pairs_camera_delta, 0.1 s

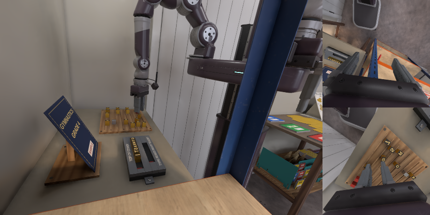R -112 8 734, -10 95 30, -39 24 -89, 28. L 254 -20 332, -11 95 30, 60 30 -74, 94. Base. Camera 1166, 11 -95 -30

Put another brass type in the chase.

R: position x=-9 y=-8 z=+31 rotation rx=+1.2 ry=-4.7 rz=-1.4 grip=+1 | L: position x=+0 y=+0 z=+0 rotation rx=-0.1 ry=+0.0 rz=-0.1 | base forward=+0 left=+0 turn_left=+0.0
